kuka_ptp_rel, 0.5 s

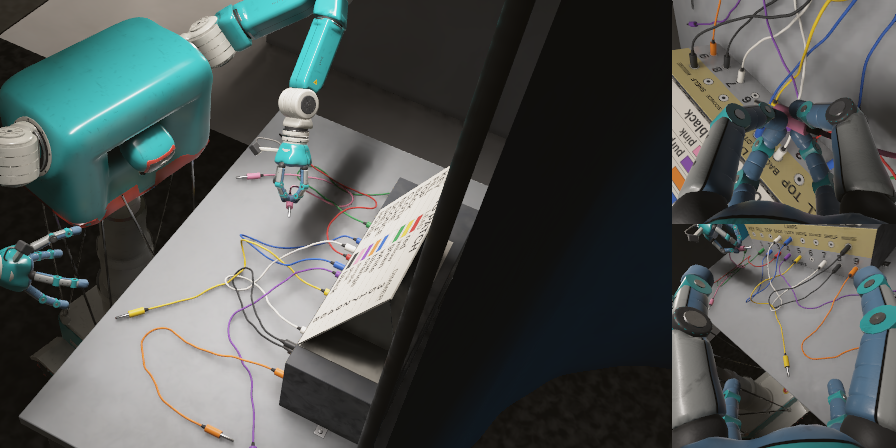R joints 105 137 -109 132 162 -52 76, 296 -348 302, 41 82 -38, 24 -51 -83, 126, tips 0 -73 123, 73 0 123, 0 73 123, -73 0 123. L joints 125 72 -130 137 62 -20 99, 403 162 191, 40 -49 -78, -90 -3 -44, 8, tips 0 15 122, 5 0 116, 0 -7 117, -17 0 122. Torso joints 467. Base. Camera 1135 -842 1513, -34 57 -74, 77 63 13

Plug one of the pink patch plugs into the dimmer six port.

R: PTP_REL {A1 0.02, A2 0.08, A3 0.46, A4 0.03, A5 0.02, A6 -0.15, A7 0.40}
L: PTP_REL {A1 -10.46, A2 -17.73, A3 18.17, A4 -5.29, A5 -9.60, A6 -31.73, A7 42.53}
L: GRIP(0.0)
SET_torso({t1 -1.9})
